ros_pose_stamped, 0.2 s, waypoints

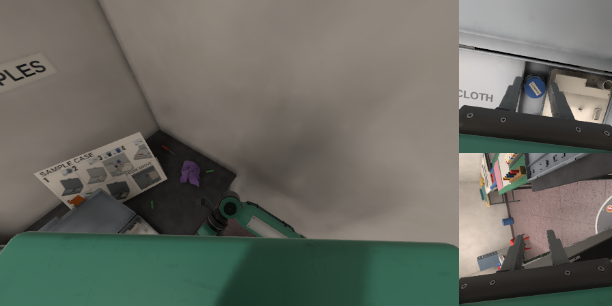R 166 127 213, -64 58 -50, 46 -23 -86, 36. L 185 508 43, 13 22 -97, 84 -53 -1, 42. Base. Camera 127 5 819, 60 1 -80, 2 -100 0
right_pose: {position: {x: 0.1659, y: 0.1271, z: 0.2134}, orientation: {x: -0.765, y: -0.407, z: 0.170, w: 0.470}}
right_gripper: {position: 0.0360}
left_pose: {position: {x: 0.1853, y: 0.5081, z: 0.0431}, orientation: {x: -0.869, y: -0.478, z: -0.109, w: 0.067}}
left_gripper: {position: 0.0421}
base: {forward: 0.0000, left: 0.0000, turn_left: 0.000}

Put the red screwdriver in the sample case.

right_pose: {position: {x: 0.1657, y: 0.1268, z: 0.2135}, orientation: {x: -0.765, y: -0.407, z: 0.170, w: 0.470}}
left_pose: {position: {x: 0.1953, y: 0.4981, z: 0.0741}, orientation: {x: -0.869, y: -0.477, z: -0.114, w: 0.068}}
